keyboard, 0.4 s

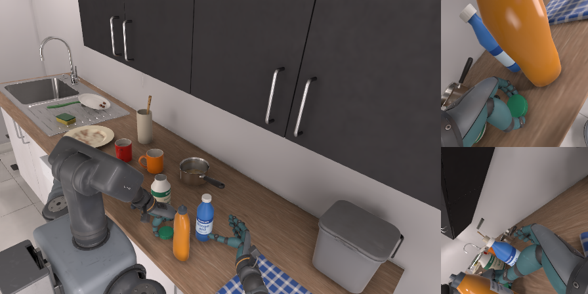R 73 732 729, -78 2 62, 62 0 78, 94, tips 15 -8 124, 21 101 125, 4 101 125, -12 101 121, -28 100 105. L -123 858 814, 0 100 0, -93 0 -37, 50, tips 15 -14 124, 24 -78 125, 6 -80 125, -10 -40 64, -21 -39 58. Camera 872, 5 51 86, 100 -9 0

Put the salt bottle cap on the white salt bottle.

L> r15 w1 x16 thumb 0 -2 0 index 0 3 0 middle 0 2 0 ring 0 0 -2 little 0 0 -3
